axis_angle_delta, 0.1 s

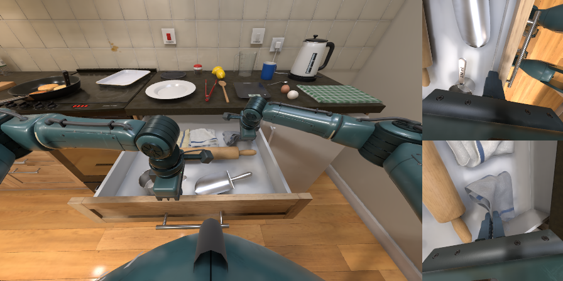R 603 -140 68, 45 0 -89, 89 -1 45, 4. L 313 92 102, 3 0 -100, -100 0 -3, 0. Base. Head 0 41. Camera 114 0 471, 75 0 -66, 0 -100 0

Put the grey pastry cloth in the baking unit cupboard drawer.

right position: -0.1 0.0 -0.1; gripper: 0.0
left position: -0.1 0.0 0.0; rotation: 0.29 0.81 -0.52 0.1
base: 0.0 0.0 0.0
head: 0.1 0.0
